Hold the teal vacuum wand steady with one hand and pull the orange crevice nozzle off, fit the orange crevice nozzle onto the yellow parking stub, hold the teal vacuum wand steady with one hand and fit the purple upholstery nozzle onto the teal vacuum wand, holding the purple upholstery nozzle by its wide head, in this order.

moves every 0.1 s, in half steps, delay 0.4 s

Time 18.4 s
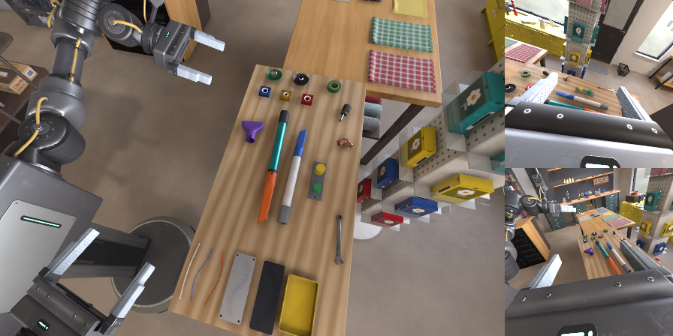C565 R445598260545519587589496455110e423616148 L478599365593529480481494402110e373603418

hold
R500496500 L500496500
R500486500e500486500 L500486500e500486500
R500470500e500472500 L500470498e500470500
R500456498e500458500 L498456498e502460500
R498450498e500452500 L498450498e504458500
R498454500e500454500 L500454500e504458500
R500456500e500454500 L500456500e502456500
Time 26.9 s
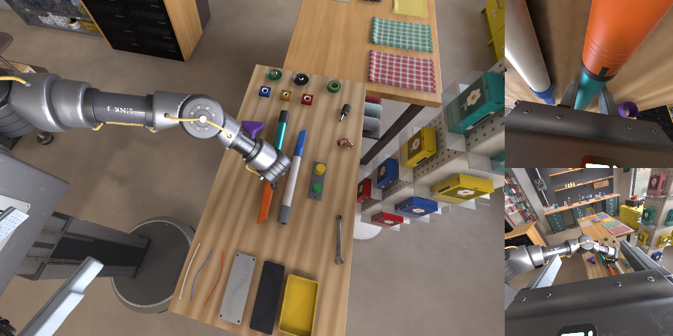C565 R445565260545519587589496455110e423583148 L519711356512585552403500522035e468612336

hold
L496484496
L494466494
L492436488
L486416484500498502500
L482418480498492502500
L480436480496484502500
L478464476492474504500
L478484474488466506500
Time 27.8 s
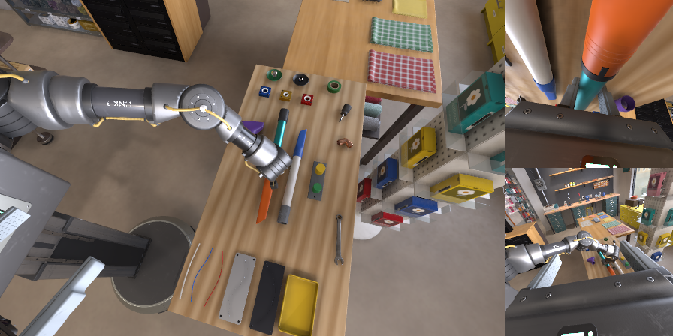C565 R446565260545519587589496455110e423583148 L518704355512585552403500523034e469605339

L476496474488464506500
L476496474488466504500
L475494472488466504500e506490482
L475494472488464506500e502482478
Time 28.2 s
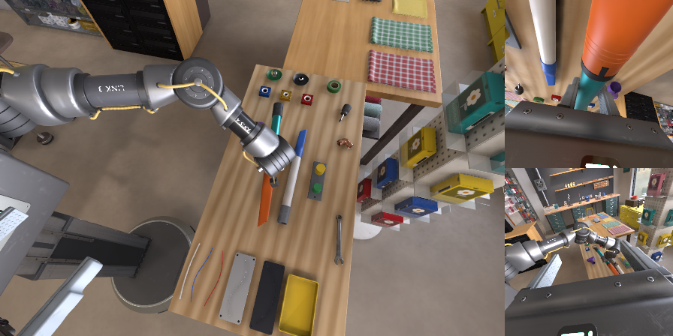C565 R445565260545519587589496455110e423583148 L514691350505587549401499512034e470595343

L477494472488464504500e506484484
L475496472488464504500
L477494472488466506500
L478494474488466506500e498498504
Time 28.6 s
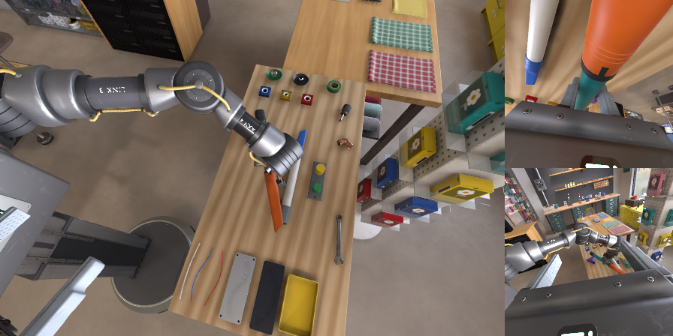C565 R446565260545519587589496455110e423583148 L509690345490591540401495486034e470596340

L477494472488466506500e498492508
R498502500 L477494472488464504500e498488516
R500514502498502502500 L477494472488464504500e496492522
R504532508496504506465 L477494472486464504500e497492528
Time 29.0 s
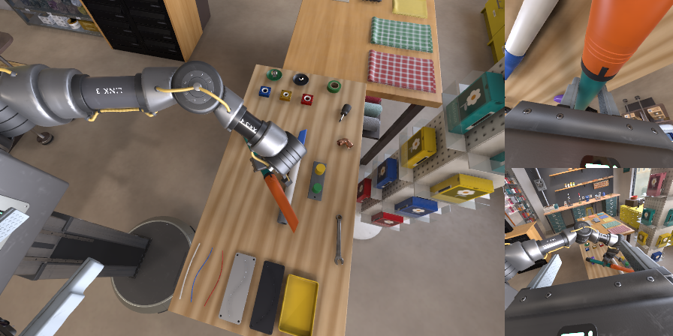C565 R446565260545519587589496455110e423583148 L504689339478593528408489461034e471594338

R508564518494508510500 L477496472486466506500e495500530
R512588526492510512500 L479492472486464506500e495496536
R515604530492512516500 L479494472488466506500e489498538
R515606530490512516500 L481492470488466504500e487496544
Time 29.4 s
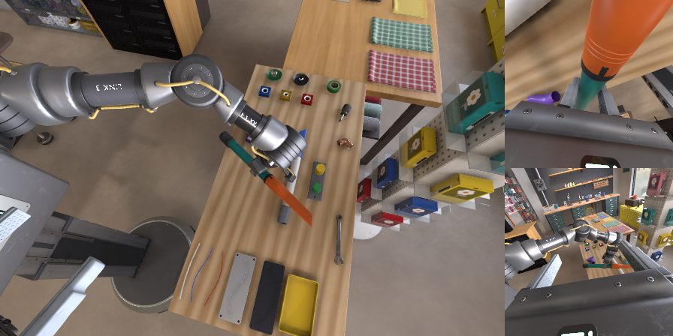C565 R446566260545519587589496455110e423583148 L500688333469594512422482440034e470592342

R513608528490512516500 L479494472488464504500e489504548
R513606528490514516500 L481492472486464506500
R513606528490514516500 L481492472486466506500
R513608530490512516500 L481494472486466506500
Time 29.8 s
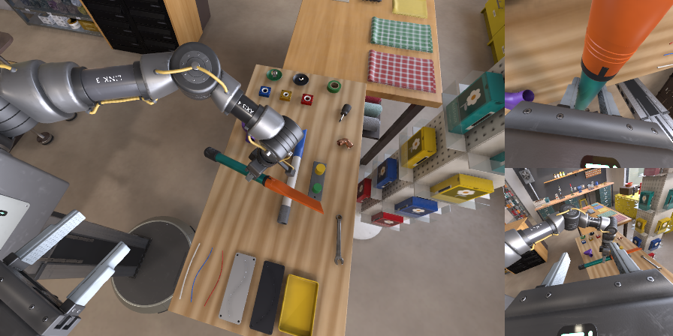C565 R448582265549528583586502449075e426589154 L496687327465593494441473424034e469592349

R515608528490512516500 L481492472488464504500
R513608528490514516500 L481492470488464504500
R511606528490514516500 L483492472486466504500
R511606528490514516500 L483492472486464506500
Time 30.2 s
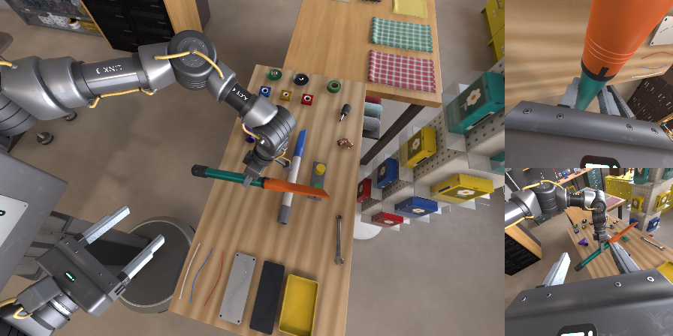C565 R451605271552539576580508441075e430600163 L492686321465591476463464415034e465593359

R513606528490512516500 L484492474486464506500
R513606528490512516500 L483492472486466506500
R512608526490514516500 L483492472486466506500
R512606526490514516500 L483492472488464504500
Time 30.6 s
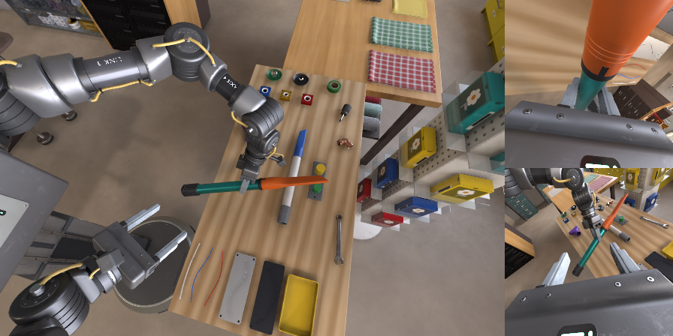C565 R454628278553551568573513433075e430613173 L488685315471587460487455412034e459597371

R510604526490512516500 L484494476488466504500
R510594524492512514500 L486494478488470504500
R508574518494510512500 L490494482490476504500
R504548512496506508500 L492494486494484504500
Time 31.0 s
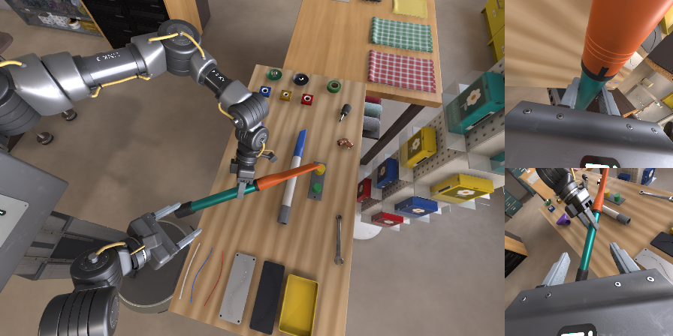C565 R457650283552561559565516426075e427625182 L485684309479581445512446416034e452602381

R502522504 L496496492496492502500
R500506500
hold
hold
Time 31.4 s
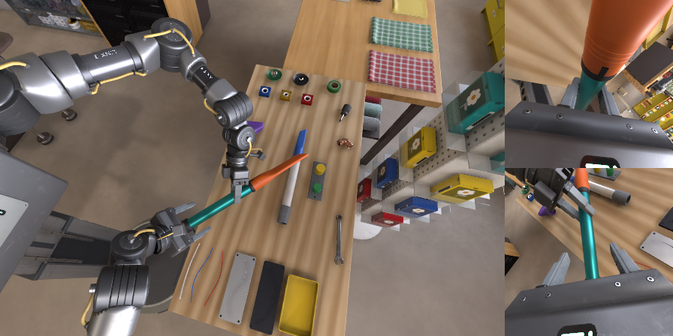C565 R459670289550570551557518419075e424634190 L482682305491576436531441426034e445605388

R510512508
R520526518
R531538527
R535544531500500498500
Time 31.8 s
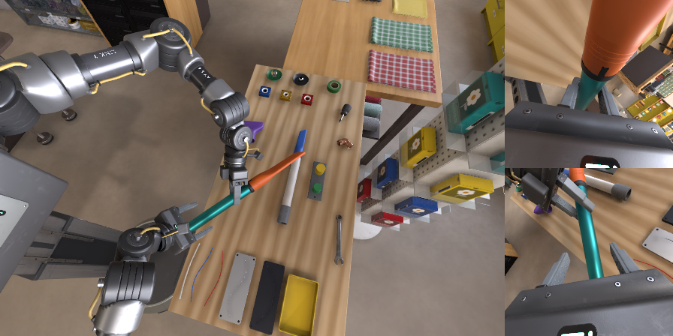C565 R459673289549571550555518419075e423635191 L482682304493575434535440428034e444606389

R533542529
R526536525
R520526520 L498498500
R512520514
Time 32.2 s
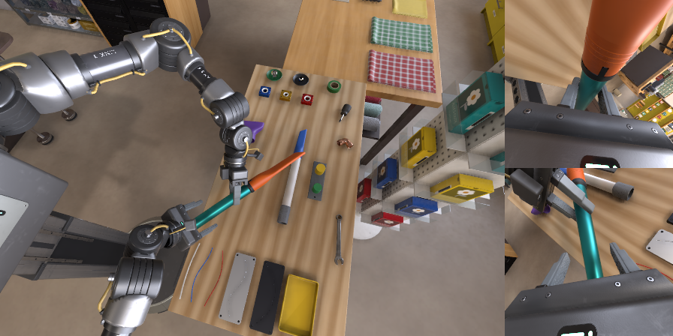C565 R463678293549571550555518419075e423635193 L482682304493575434534440428034e444606389

R506510506
hold
hold
R500498500500502500460
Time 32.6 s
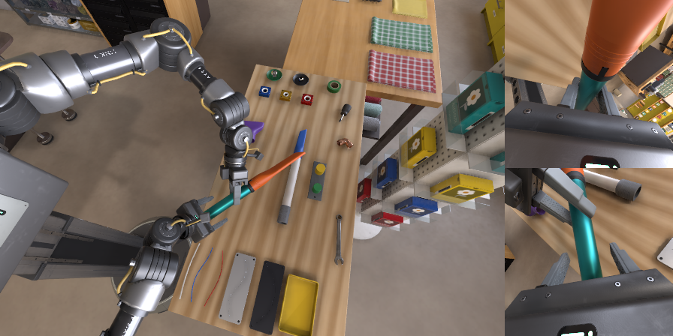C565 R469686298550571549556518419075e423636199 L482682304493575434534440428034e444606389

R500498500500502500460
R500500500500500500460
R500500500500500500460
R500500498500500500460
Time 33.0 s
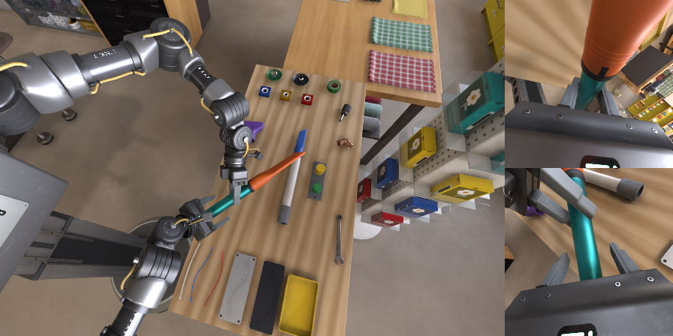C565 R470687299550571550556518419075e422636200 L482682304493575434534440428034e444606389

R498498500500500500461
hold
hold
R500500498
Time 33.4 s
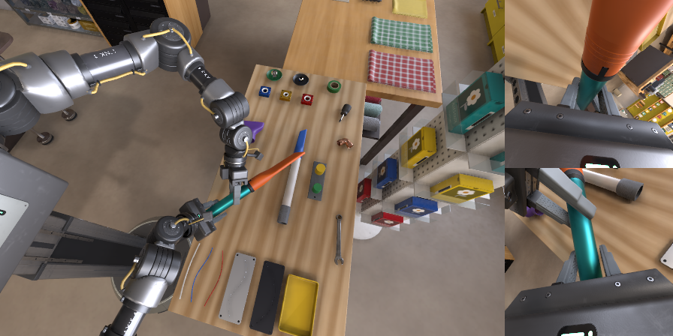C565 R470687299550571549555518418035e422637200 L482682304493575434534440428035e444606389

hold
hold
hold
L500500500500500500530
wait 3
L498498500
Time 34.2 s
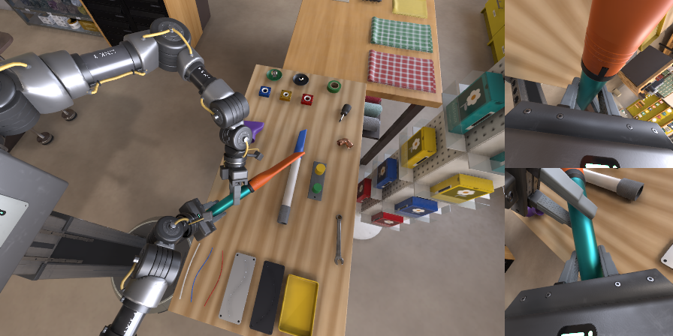C565 R470687299550571549555518419034e422636200 L482682304493575434535440428034e444606389

hold
hold
hold
hold
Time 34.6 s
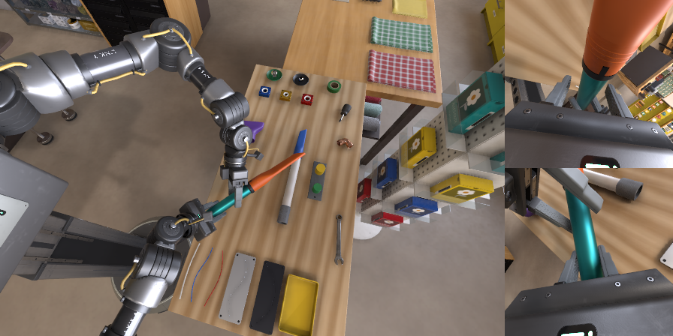C565 R470687299550571549555518418034e422637200 L482682304493575434535440428064e444606389

hold
R496502494496496498500 L512502510496498500500
R492508486486488496500 L537504527486492498500
R490516476478482494500 L557510545476486496500
R489520472474478495500 L567516559472482497500
R487522470474478495500 L567524563472480497500
R487520472476480494500 L559532561472482497500
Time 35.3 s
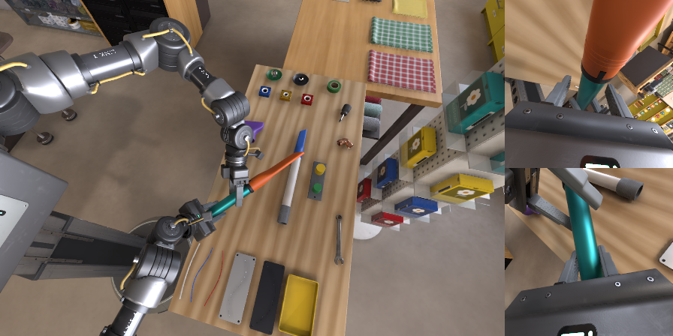C565 R470688298549572549557515419034e423636200 L484682305494574433535438430064e444606389

R492512480482486496500 L539528543480488496500
R496504488 L518514522
hold
hold
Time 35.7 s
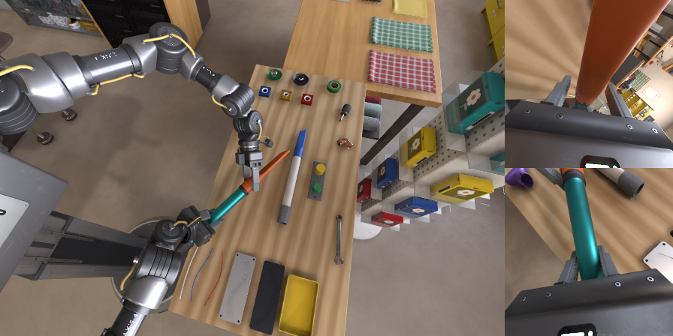C565 R467692293546578542569499428034e425633199 L497686317504559419542426448064e440610391

hold
L500500500
hold
L498502498
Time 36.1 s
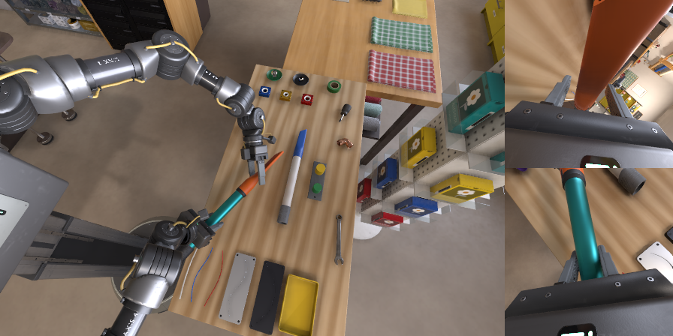C565 R467693291544580539572494431034e426631200 L501689321508554416542422454064e439614390

L498502496500500502460
L498502498500500502460
L500500498500500500460
L498500500500500500460
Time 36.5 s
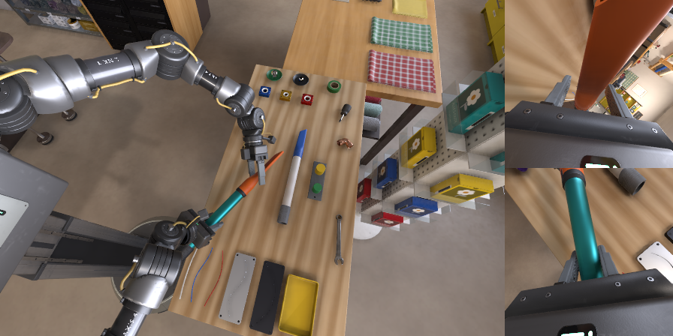C565 R467693291544580539572494431034e426631200 L501689321508554416542422454064e439614390

L498498500500500500463
hold
R500500500500500498500
hold
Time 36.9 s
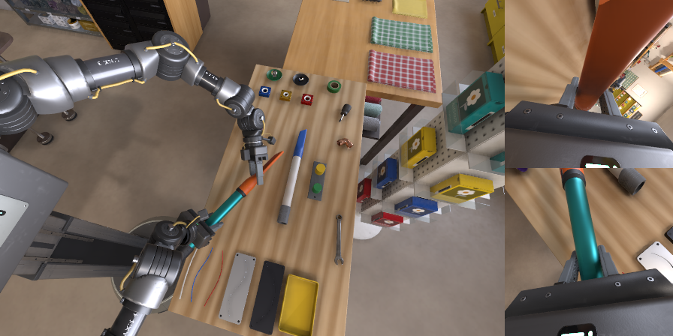C565 R467693291545580539572494431034e426631200 L501690321508554416543422454037e440615389

hold
hold
hold
hold
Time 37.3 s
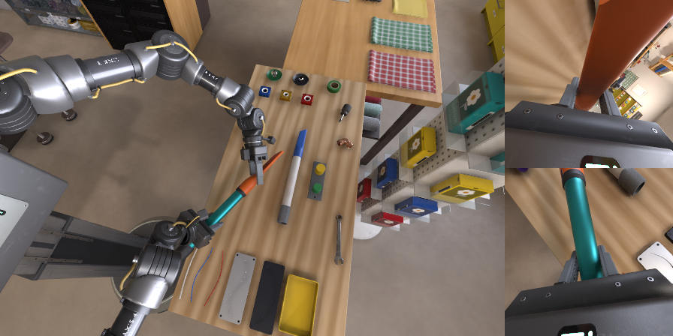C565 R466693291545580540572494431034e426631200 L501689321508554416543422454037e439615390

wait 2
L504498504
L510498510
L516498518
L522498524500498500500
R494500494 L527498531
L531496535
L533496537
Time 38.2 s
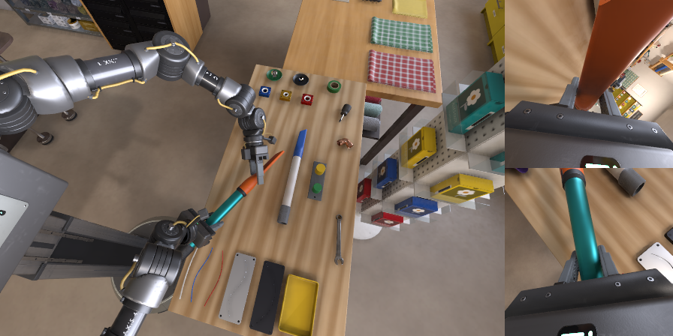C565 R467693291545580539572494431034e426631200 L501689321507553416543422454037e440615389

L533498535
L535496535
L531498529
L518498518
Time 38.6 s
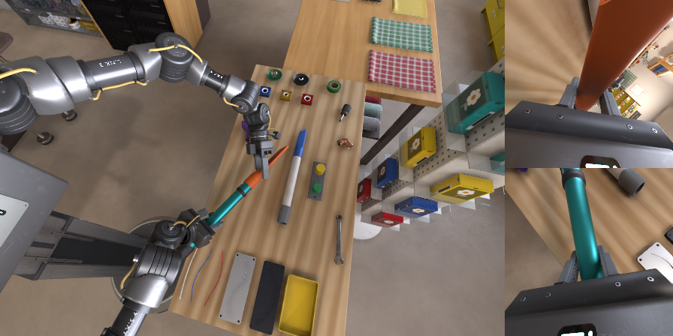C565 R467693291545580539572493431035e426631200 L506689327508553416543422455037e442614387

hold
hold
hold
L506498500504500496500
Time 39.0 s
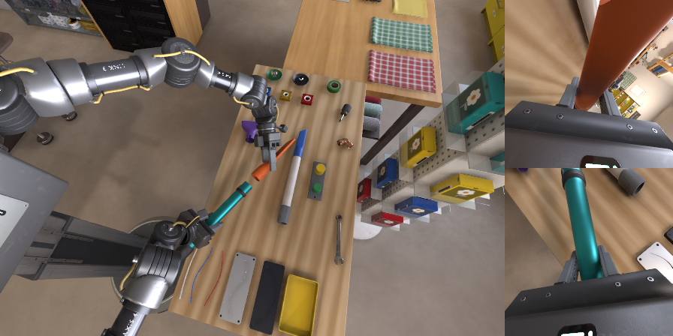C565 R467693291545580539572493431034e426631200 L513689334508553416543422455037e448614381

L514498502510498492500
L528494503516498486500
L538490505522496482500
L544488507526496478500
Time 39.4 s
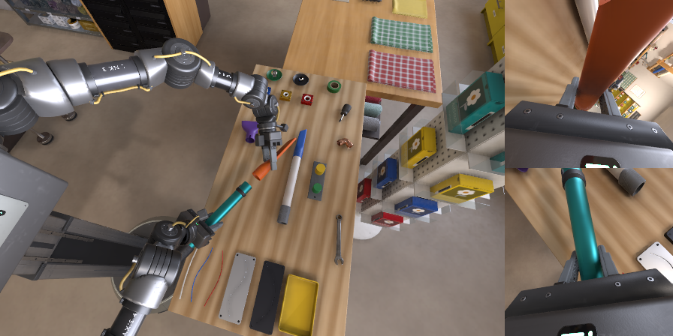C565 R466693291545580539572493431034e426631200 L513689334508554416543422454037e448614380

L546488507528496475500
L546488507528496475500
L548488507529494473500
L548488509530494475500
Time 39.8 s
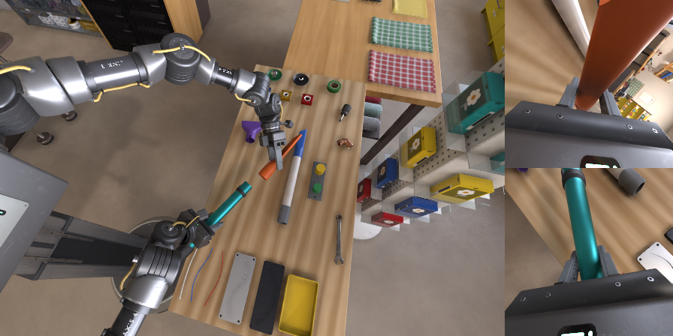C565 R467693291545580539572493431034e426631200 L519688335516563424536424445037e449611381

L548486509528496475500
L548486507528496475500
L548486507527496473500
L548486507528494475500
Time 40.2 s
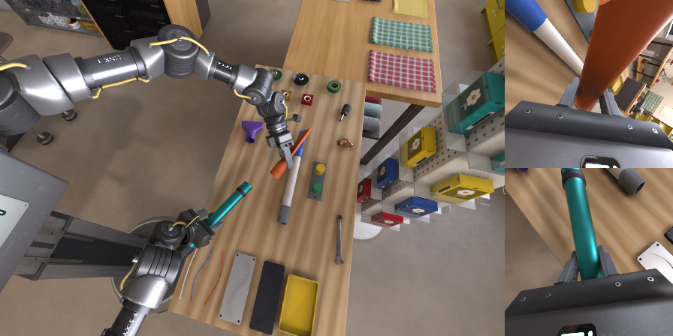C565 R467693291545580539572493431034e426631200 L529685337530573438524431431037e449606383

L548484507528494475500
L548482507530496475500
L546484509530496475500
L548482509527496473500
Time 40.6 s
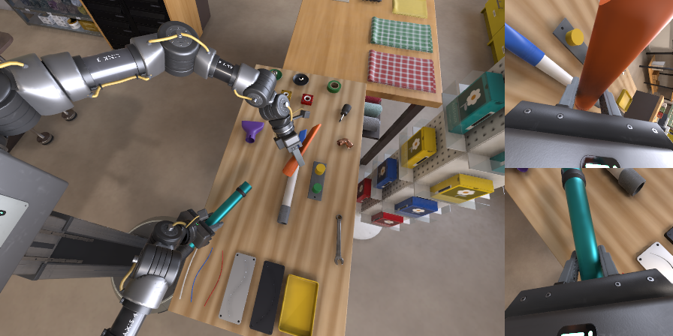C565 R467693291545580539572493431034e426631200 L540683339545577454515443419037e451604382

L548482507527494473500
L548482507528494475500
L546482507528496475500
L544484507528496475500
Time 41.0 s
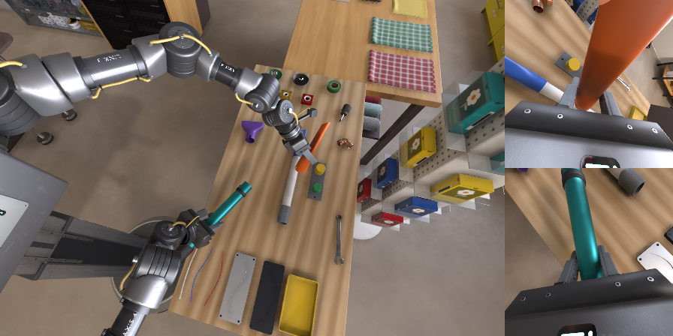C565 R467693291545580539572493431034e426631200 L550679341560575472509459409037e453602379

L544486507528496475500
L536500505522496480500
L524518506516496486500
L512540504508498492500
